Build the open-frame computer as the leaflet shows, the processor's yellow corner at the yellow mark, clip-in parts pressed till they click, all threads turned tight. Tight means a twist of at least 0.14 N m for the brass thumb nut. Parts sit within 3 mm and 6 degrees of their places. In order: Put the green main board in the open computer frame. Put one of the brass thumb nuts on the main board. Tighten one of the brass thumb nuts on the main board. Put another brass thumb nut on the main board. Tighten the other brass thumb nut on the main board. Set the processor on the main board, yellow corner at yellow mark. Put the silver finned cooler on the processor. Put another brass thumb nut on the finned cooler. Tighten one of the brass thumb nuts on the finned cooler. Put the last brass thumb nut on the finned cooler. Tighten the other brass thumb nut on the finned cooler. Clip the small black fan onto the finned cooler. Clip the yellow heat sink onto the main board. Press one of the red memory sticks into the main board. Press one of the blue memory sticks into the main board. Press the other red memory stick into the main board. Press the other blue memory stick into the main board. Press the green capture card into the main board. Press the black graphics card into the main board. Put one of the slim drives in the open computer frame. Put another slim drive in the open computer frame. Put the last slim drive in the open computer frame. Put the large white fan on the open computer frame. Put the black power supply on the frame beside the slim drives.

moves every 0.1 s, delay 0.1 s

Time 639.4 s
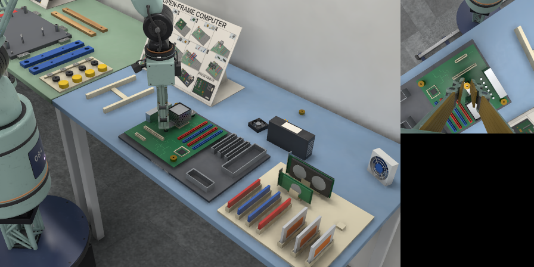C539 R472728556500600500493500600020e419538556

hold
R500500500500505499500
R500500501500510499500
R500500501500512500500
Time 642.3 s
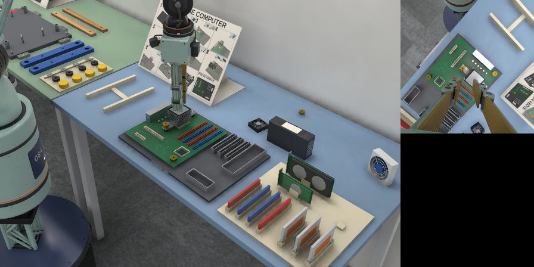C539 R488712560499600500519500598036e415536558

R556510515501499498500
R557511515
R556510514
R556510514
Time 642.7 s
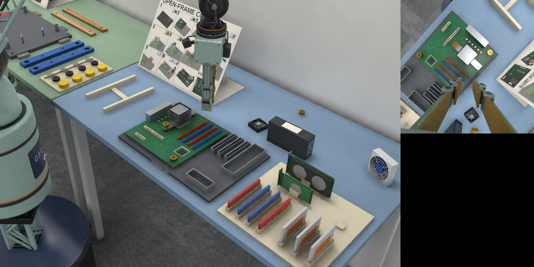C539 R511716566498600500518501598036e431546561

R556510514500499497500
R556511514
R556511515
R556510514
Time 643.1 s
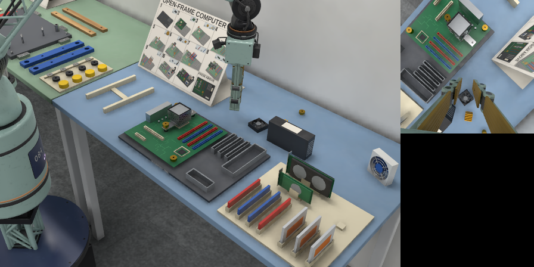C539 R534720572498600500517501599036e446559565

R557510514
R557511514501499498500
R557511514
R556511514
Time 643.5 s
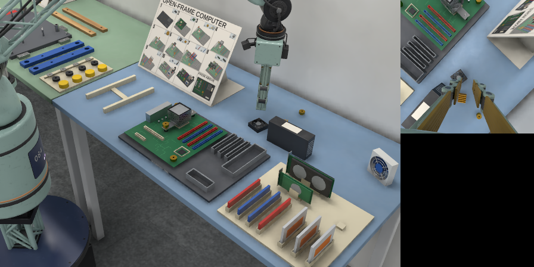C539 R557723578497600500516501599036e461575568

R556511515
R556512515500499496500
R552511513
R544509511
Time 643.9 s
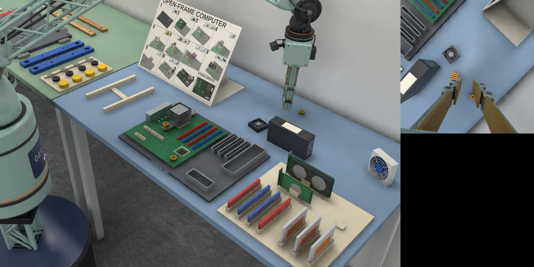C539 R580727584497600500516501599036e475595572

R532507507
R520505505
R510502502
hold
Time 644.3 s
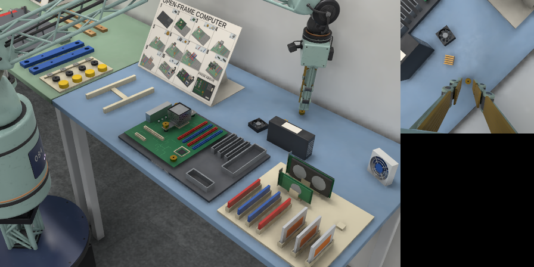C539 R593730588498600500515501599036e483611574

hold
hold
hold
hold
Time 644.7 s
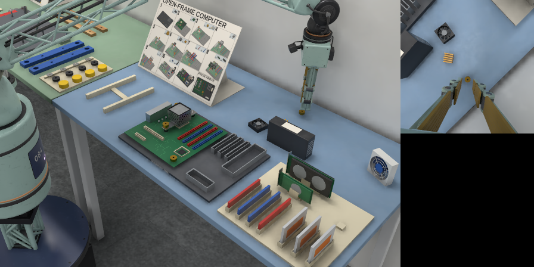C539 R594730588500600500515500599036e483610574

hold
R500502500
R501506500
R501511500
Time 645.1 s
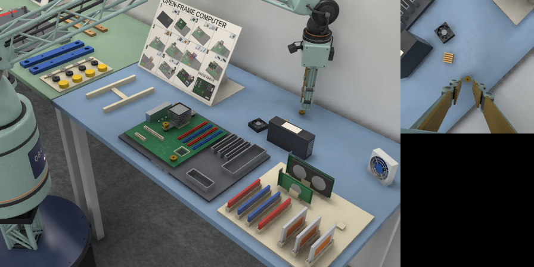C539 R594730588500600500515500599036e482610574

R501514500
R500514500
R500512500
R500508500
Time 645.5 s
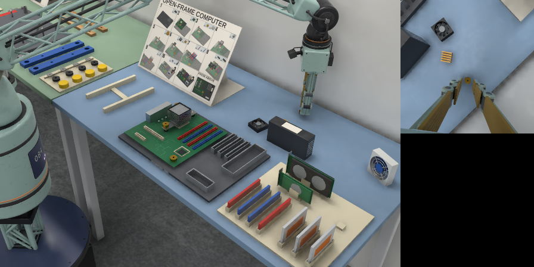C539 R595736588500600500515500599036e484613574

R500504500
hold
hold
R500500500
R500500500500500501464
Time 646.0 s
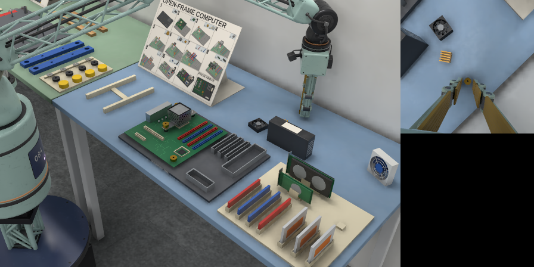C539 R595737588500600500515500599036e484613574

hold
hold
hold
hold
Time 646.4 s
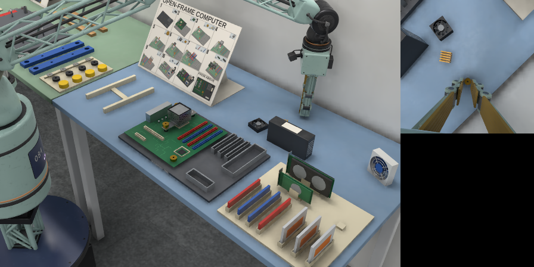C539 R595738588499600500515500599021e484614574

hold
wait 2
R500497500
R500493500
R498485500500499500500
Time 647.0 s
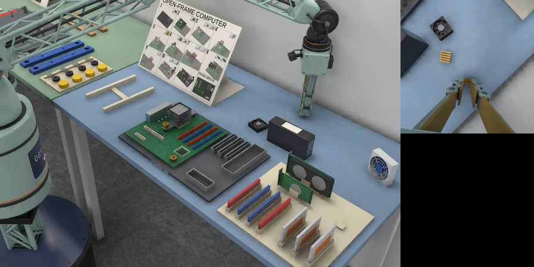C539 R595737588499600500515500599020e484614574

R494481500500497500500
R485479499500492500500
R474483499500486500500
R462486498500479500500
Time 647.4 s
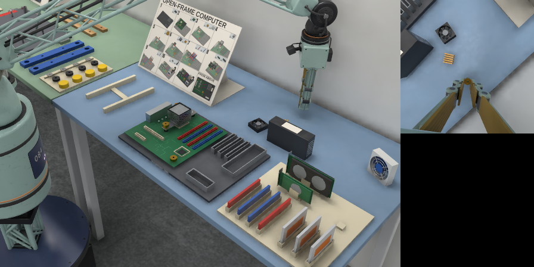C539 R592731588500600500510500600020e481607574

R453490498500474501500
R448493497500472502500
R446493498500472503500
R446494498499471503500
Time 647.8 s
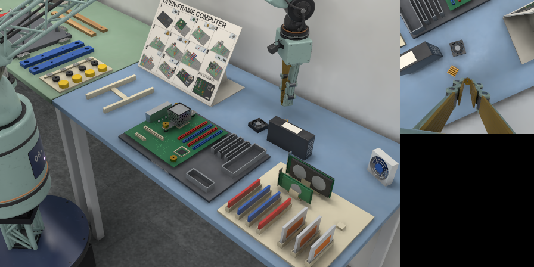C539 R574726587502600500475500597020e469586573

R447494498499471503500
R447495497499471503500
R447494497500471503500
R447494498500471503500
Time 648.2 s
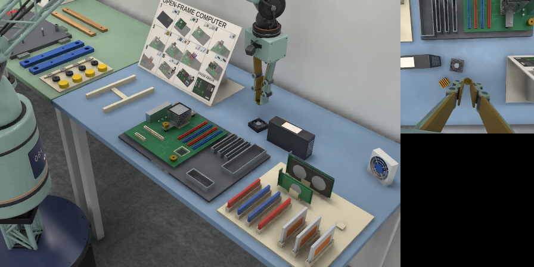C539 R552724586502600500438501578020e456570572

R447494498500471503500
R447495498499471503500
R447494497499471502500
R447494497500471502500
